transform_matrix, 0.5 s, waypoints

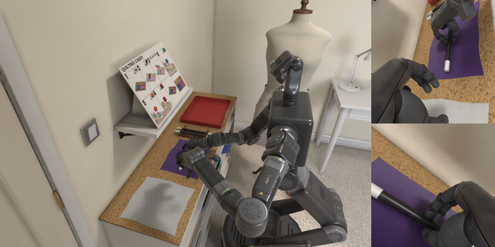R 501 18 20, 37 -1 -93, 93 -2 37, 12, tips 15 33 124, 23 61 125, 7 61 125, -10 42 56, -22 42 51. L 421 260 136, 17 0 -98, -49 86 -9, 44, tips 15 -17 124, 24 -76 126, 6 -76 125, -10 -40 67, -22 -39 59. Base. Camera 124 1058 961, 29 -79 -55, -94 -33 -3
right matrix: 0.020 0.927 0.374 0.501 1.000 -0.019 -0.007 0.018 0.001 0.374 -0.927 0.020; gripper: 0.012; thumb: 0.015 0.033 0.124; index: 0.023 0.061 0.125; middle: 0.007 0.061 0.125; ring: -0.010 0.042 0.056; little: -0.022 0.042 0.051
left matrix: -0.852 -0.494 0.175 0.421 -0.503 0.865 -0.004 0.260 -0.150 -0.091 -0.985 0.136; gripper: 0.044; thumb: 0.015 -0.017 0.124; index: 0.024 -0.076 0.126; middle: 0.006 -0.076 0.125; ring: -0.010 -0.040 0.067; little: -0.022 -0.039 0.059
base: 0.000 0.000 0.000

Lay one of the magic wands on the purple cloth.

right matrix: 0.006 0.928 0.373 0.501 1.000 -0.004 -0.008 0.018 -0.006 0.373 -0.928 0.020; gripper: 0.019; thumb: 0.015 0.028 0.124; index: 0.024 0.066 0.125; middle: 0.007 0.065 0.125; ring: -0.010 0.041 0.062; little: -0.021 0.039 0.057
left matrix: -0.852 -0.494 0.174 0.422 -0.502 0.865 -0.003 0.260 -0.149 -0.090 -0.985 0.136; index: 0.024 -0.077 0.126; ring: -0.010 -0.040 0.066; little: -0.021 -0.039 0.059
